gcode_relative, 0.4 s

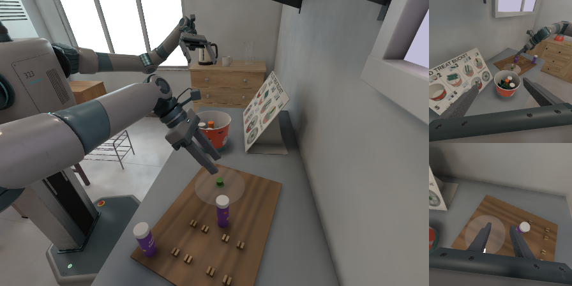R 700 -287 171, 55 -13 -82, -23 -97 0, 53. L 690 270 352, 27 -81 -52, -89 -41 18, 128. Base. Camera 676 -727 544, 5 82 -57, 100 -8 -3

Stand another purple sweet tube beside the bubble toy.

T1 G91 G1 X6.1 Y-65.3 Z-13.7 A-0.5 B-2.2 C0.4 S52.7
T2 G91 G1 X0.1 Y-0.5 Z0.0
